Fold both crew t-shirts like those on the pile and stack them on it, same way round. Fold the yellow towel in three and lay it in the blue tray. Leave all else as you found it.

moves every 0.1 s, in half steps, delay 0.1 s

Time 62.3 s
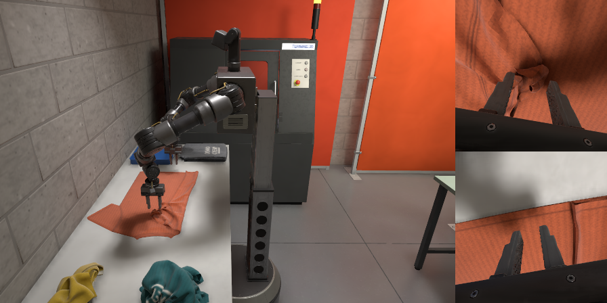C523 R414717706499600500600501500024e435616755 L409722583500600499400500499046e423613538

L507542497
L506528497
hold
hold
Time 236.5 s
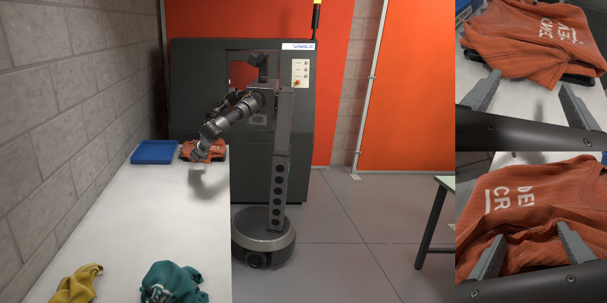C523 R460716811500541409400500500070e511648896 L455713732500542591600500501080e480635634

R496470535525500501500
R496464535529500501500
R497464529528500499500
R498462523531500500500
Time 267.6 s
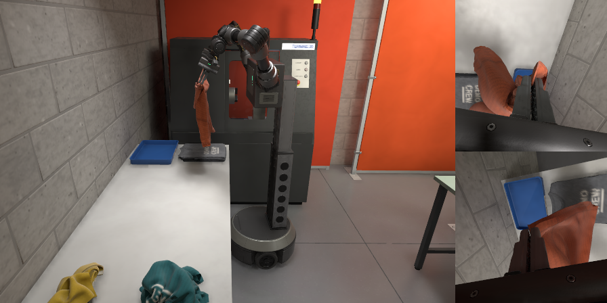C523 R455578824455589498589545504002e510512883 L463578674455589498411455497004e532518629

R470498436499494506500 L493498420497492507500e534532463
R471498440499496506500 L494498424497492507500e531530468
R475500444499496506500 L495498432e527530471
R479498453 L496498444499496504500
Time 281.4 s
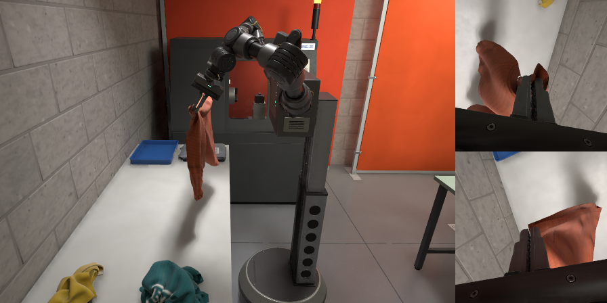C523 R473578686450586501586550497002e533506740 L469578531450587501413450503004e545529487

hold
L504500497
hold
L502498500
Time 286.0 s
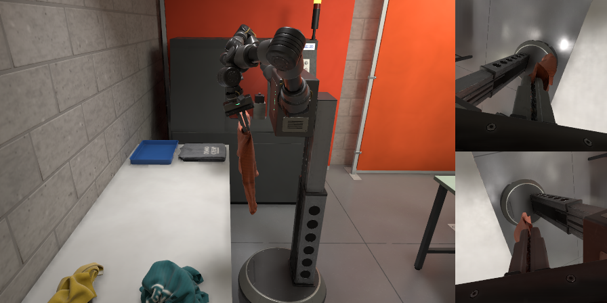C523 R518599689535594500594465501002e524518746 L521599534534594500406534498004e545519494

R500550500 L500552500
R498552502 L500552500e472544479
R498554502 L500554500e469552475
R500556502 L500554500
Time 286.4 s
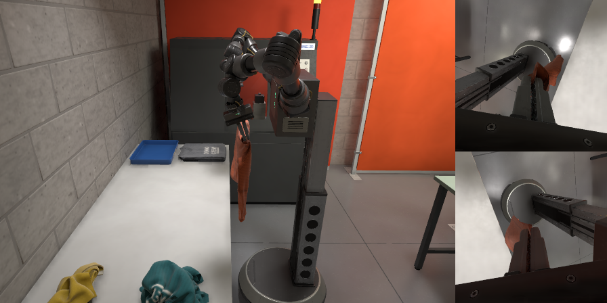C523 R518609689535594500594465501002e519523746 L521609534534594500406534498004e541526491

R500556500 L500556498
R502560502 L502558500
R500560502 L502560500
R500562502 L500562500
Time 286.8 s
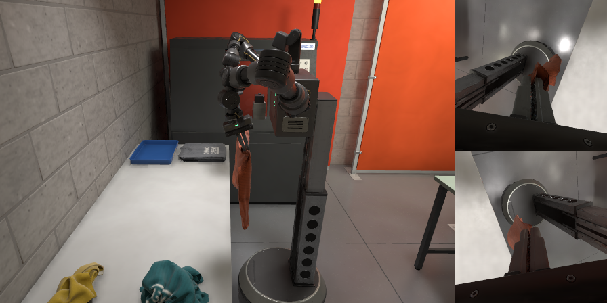C523 R518620689535594500594465501002e513530745 L521620534534594500406534498004e535534489

R498564500e470538489 L500564500
R500566500 L500564500e470548493
R500568500 L500566500e470554491
R500568500 L500568500e471550495
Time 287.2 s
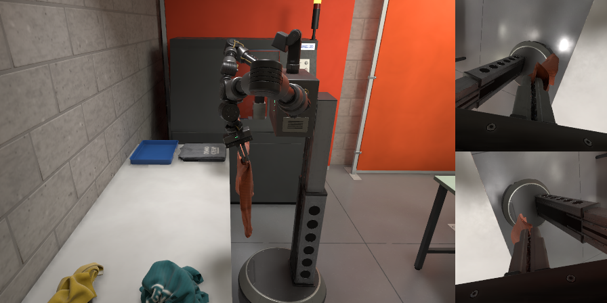C523 R518632689535594500594465501002e507538744 L521632534534594500406534498004e530541488

R500570500 L500572500e471552497
R500572502 L500574500500500500500e473560495
R500572502 L500572500
R500572502 L502572498e479562496
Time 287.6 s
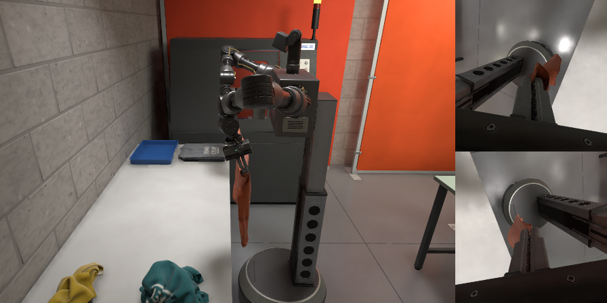C523 R518646689535594500594465501002e501548742 L521646534534594500406534498004e524552487

R500568500 L502566498e482560499
R502556500 L502556500e486546499
R500542500 L500542500
R500524502 L500522500
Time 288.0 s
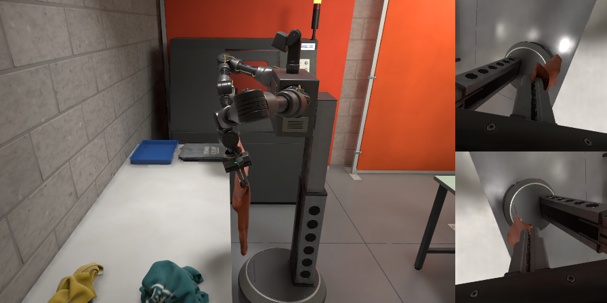C523 R518659689535594500594465501002e496559740 L521659534534594500406534498004e520563487

R500510502 L502508500
hold
hold
hold
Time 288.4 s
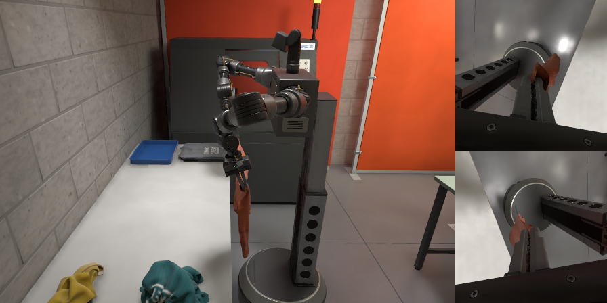C523 R518662689534594500594466501002e496562740 L521662534534594500406534498004e519565487

hold
hold
hold
hold
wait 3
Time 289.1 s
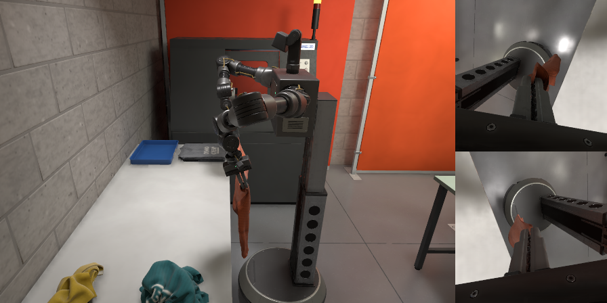C523 R518662689534594500594466501002e496561740 L521662534534594500406534498004e519565487

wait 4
L500500500
R500508502e500508498 L500508500e498508500
R500524502e500522498 L500524500e498522500
R500542502e498540498 L500542500e498540500
R500552500e497552496 L500552500e496548501
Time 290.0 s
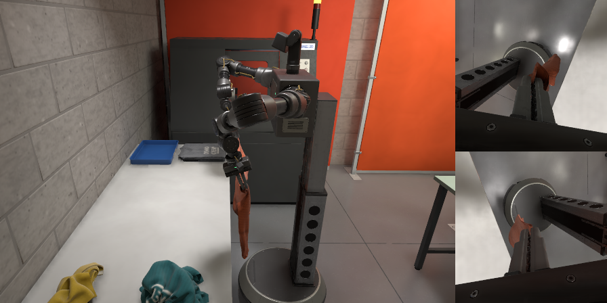C523 R518665689534594500594466501002e495565740 L521665534534594500406534498004e519569487

R500548500e498548498 L500548500e498546500
R500544500e500544498 L500544500e500542500
R502544502e500546500 L502544500e500544500
R502540502e500542500 L502538500e500540500
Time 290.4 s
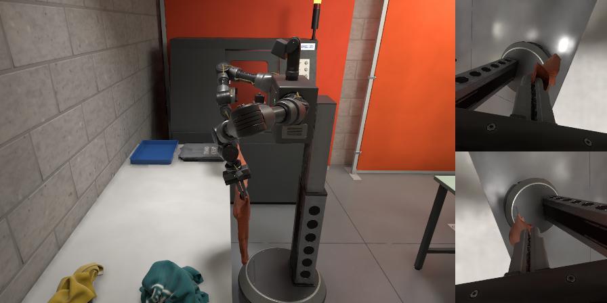C523 R518673689534594500594466501002e495572740 L521673534534594500406534498004e518575487

R500538502e500538500 L502536500e500538500
R500536500e500534498 L500534500e500536500
R500530500e502532500 L500532500e502534500
R500516500e504520501 Le504522499
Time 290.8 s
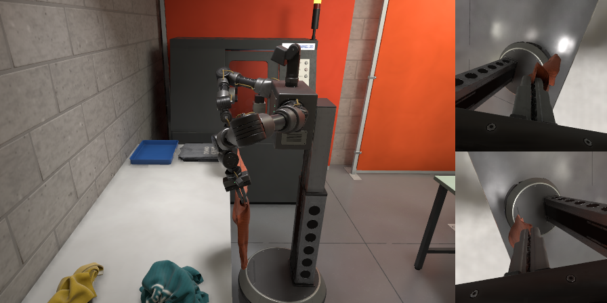C523 R518681689534594500594466501002e495580740 L521681534534594500406534498004e518583487

hold
hold
R502500502
hold
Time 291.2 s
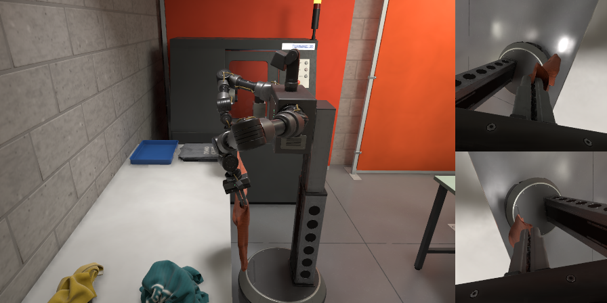C523 R518683689534594500594466501002e496582740 L521683534534594500406534498004e519586487

hold
hold
hold
hold
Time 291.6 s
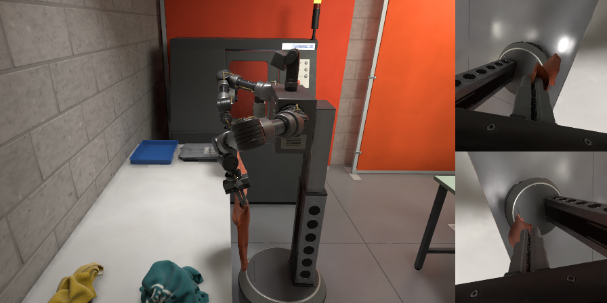C523 R518683689534594500594466501002e496583740 L521683534534594500406534498004e519586487

B506500500
B517500501
B530500503
B541500504
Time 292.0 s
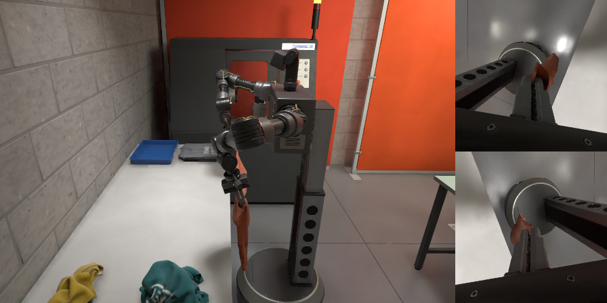C523 R513683689534594500594466501002e489583740 L516683534533594500406533498004e513586487

B551500505
L494502499 B559500505
B565500506
B566500507
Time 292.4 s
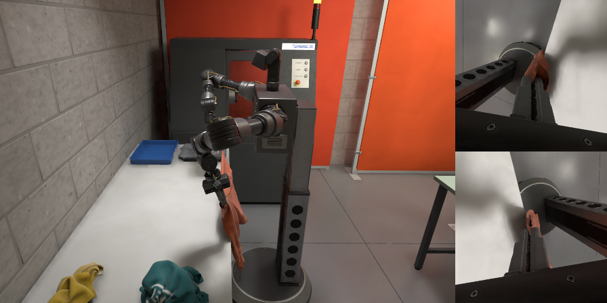C523 R491683689534594500594466502002e471583739 L496683534534594501406534497004e498586487

B567501508
R500500500 B565501507
B562500505
B554500503
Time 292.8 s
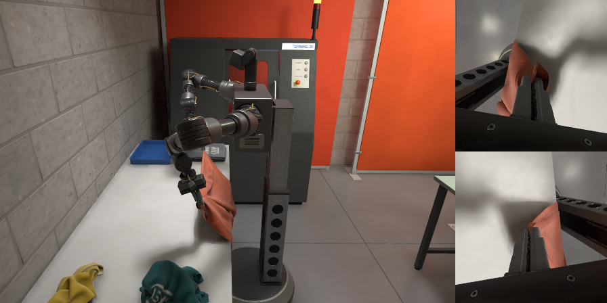C523 R462683687534594501594466504002e441583737 L470683532534594501406534495004e474586485

B544500505
B534500504
B522500502
B510500501
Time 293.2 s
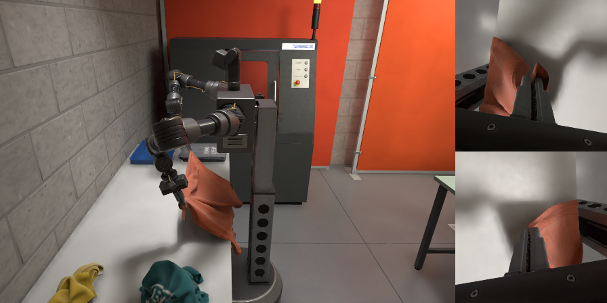C523 R443683687535594502594465505002e421583736 L454683532534594502406534494004e456586485

hold
hold
hold
hold
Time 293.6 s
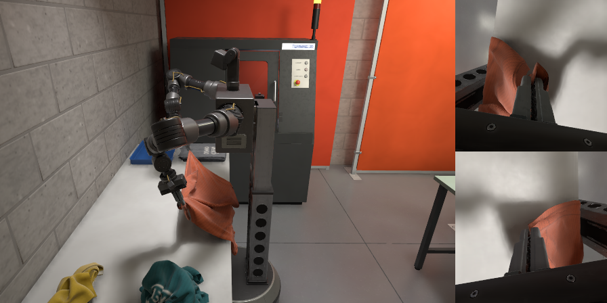C523 R443683687534594502594466505002e418583736 L453683532534594502406534494004e453586484

hold
hold
hold
hold
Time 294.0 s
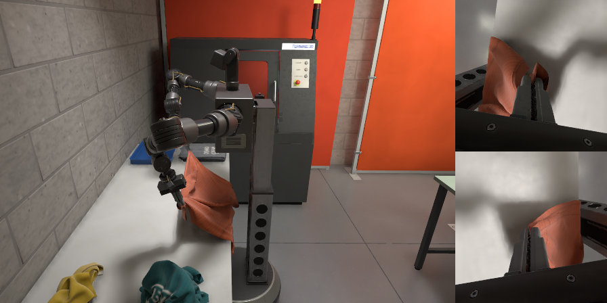C523 R442683687534594502594466505002e418583736 L453683532534594502406534494004e453586485

hold
hold
hold
R500500500
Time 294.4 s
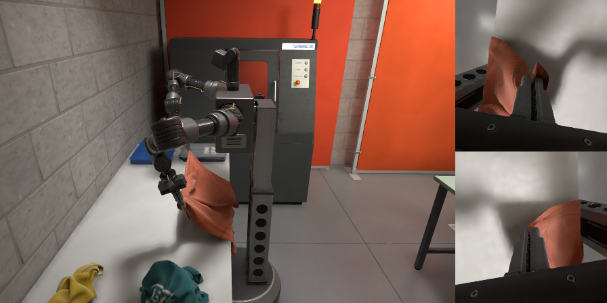C523 R443683687534594502594466505002e418583736 L453683532534594502406534494004e453586485

hold
hold
hold
hold
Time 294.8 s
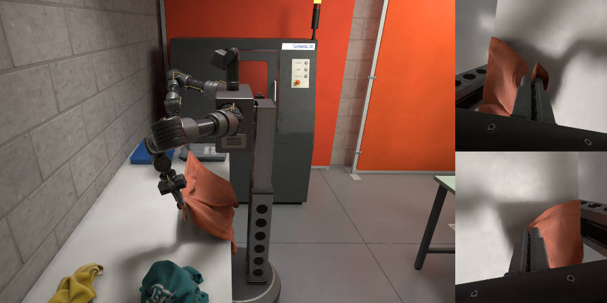C523 R443683687534594502594466505002e418583736 L453683532534594502406534494004e453586485

hold
hold
hold
hold
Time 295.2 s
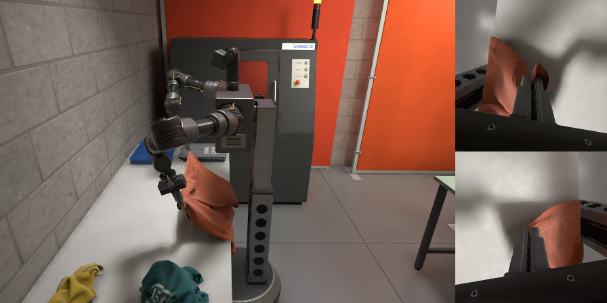C523 R443683687534594502594466505002e418583736 L453683532534594502406534494004e453586485

hold
hold
hold
hold
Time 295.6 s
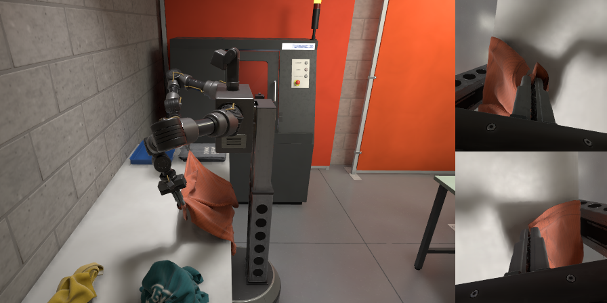C523 R443683687534594502594466505002e418583736 L453683532534594502406534494004e453586485

hold
hold
hold
R492502501 L492502500
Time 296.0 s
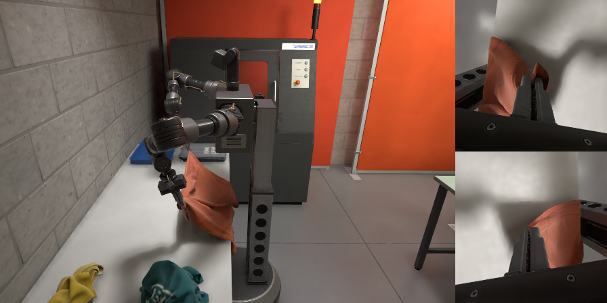C523 R443683687534594502594466505002e418583736 L453683532534594502406534494004e453586485

R486506501 L482506499
R476512500500502500500 L469512500e483512509
R468516502 L461516499e481520510
R462518501 L453518501500502502500e478518512
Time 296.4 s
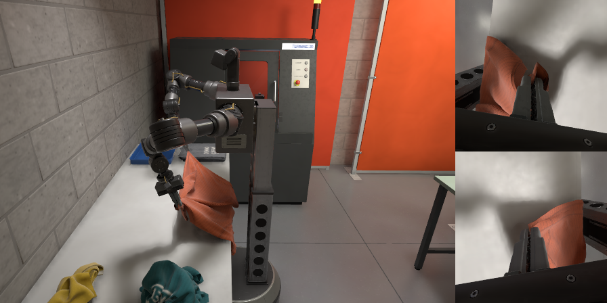C523 R440685687534594501594466505002e418583736 L449685532534594502406534494004e452586486

R460520501500502502500e496520501 L451520499
R460522501e496532503 L451522499
R460522501e496532503 L451522499498502500500
R458524502e493522497 L449522499
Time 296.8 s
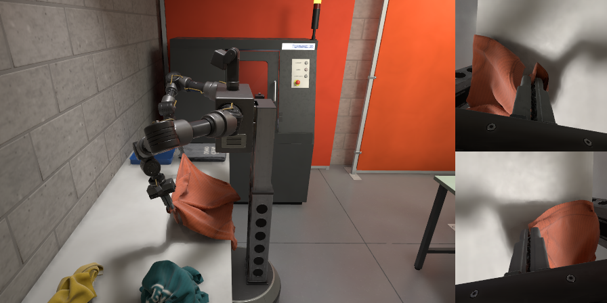C523 R432689687534594501594466504002e417587736 L440689531533594502406533495004e447589488

R458524502 L449524499
R458524502500502502500 L451524497500502502500
R458524502 L451526497
R458524502 L451524499
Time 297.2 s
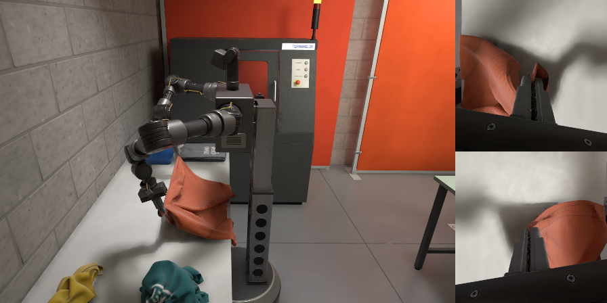C523 R424693687533594501594467503002e416591734 L430693531533594501406533496004e441591493

R460526503 L451524501500502500500
R458526504502502502500 L451524499
R458526502 L453526499
R458526502500502502500 L453526499498502502500e477530521
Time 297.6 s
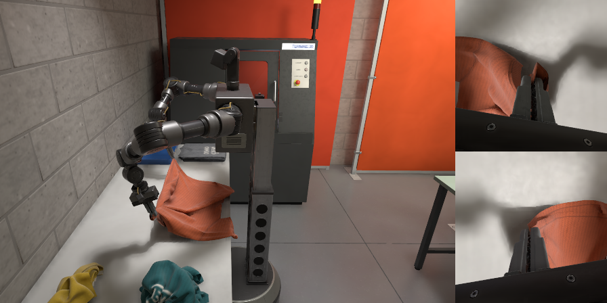C523 R416698688533594501594467502002e414594732 L421698531533594501406533497004e435594498

R460526501 L455528498
R458526502 L453528499
R458528502e490530479 L453526501
R458530502e494534479 L453528501
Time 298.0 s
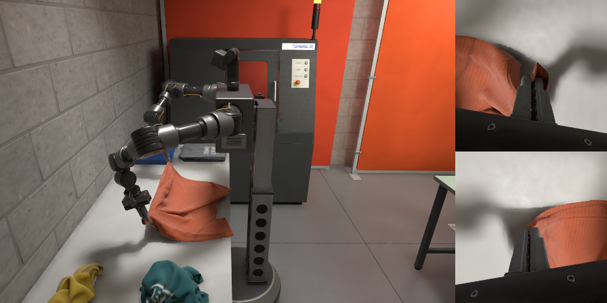C523 R408703688532595500595468501002e413598728 L412704531532595501405532498004e430599503

R458530504e494530477 L453528501
R456530502e492524469 L453530501
R458532504e492524467 L453530501500502502500
R456532502 L453530501
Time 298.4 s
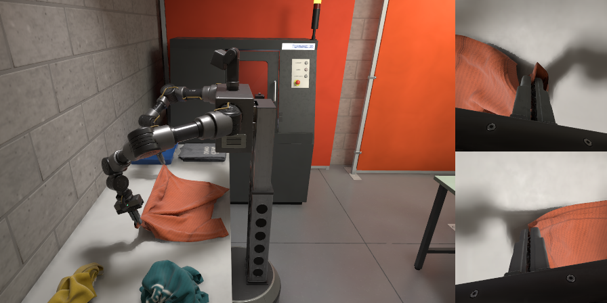C523 R400709688533595500594467501002e411604723 L403709532532595501405532498004e425603511

R456532502 L453530501498500502500
R458534502e495540462 L455532500e480542544
R460534503 L457534500498500502500e482546544
R462538503 L459536500
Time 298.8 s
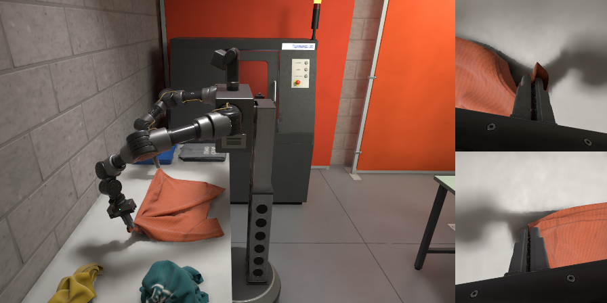C523 R391716688533595500595467501002e410610716 L394715532531595500405531498004e420609519

R462536503 L461536499
R464540501e501554443 L463538499
R464540501 L463538499500500502500
R468542502502502500500 L467538498e491560571
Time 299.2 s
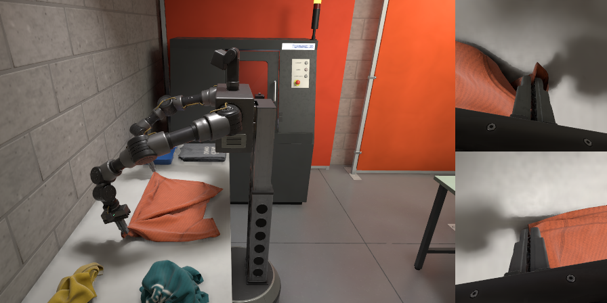C523 R383724689533595500594467501002e410621703 L386723532531595501405531499004e416621533

R470538502 L471536497498500502500e496564574
R476532500 L479530498498500502500e500558567
R482522499 L482522499e502544553
R490512500 Le504526530
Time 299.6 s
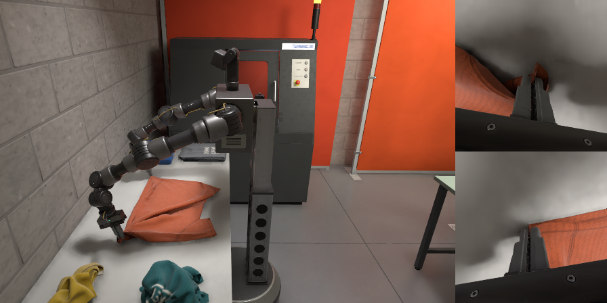C523 R379730689533594500594467500002e412630692 L382729532530595501405530498004e416630543

hold
hold
hold
hold
L500500500
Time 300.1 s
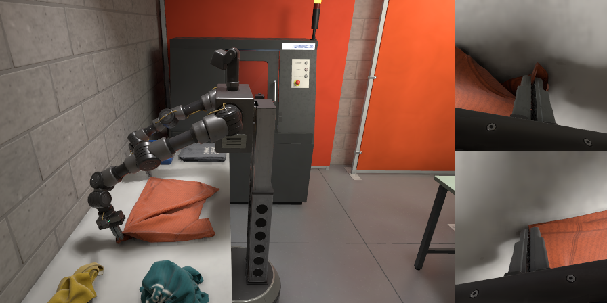C523 R378731689533595501595467500002e413633688 L381730532529596500404529498004e416633547

hold
R500498502498498500524
R498498502
hold
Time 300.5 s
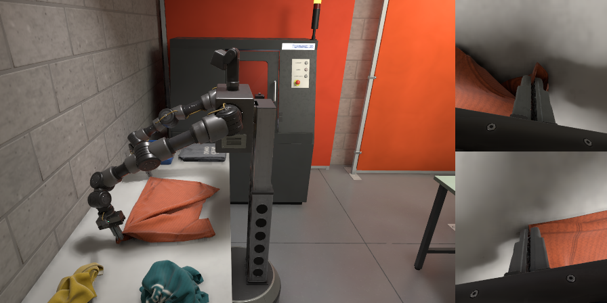C523 R378731689532595500595468501002e413632689 L381730532529596500404529498004e416633547

hold
hold
R500500500
hold
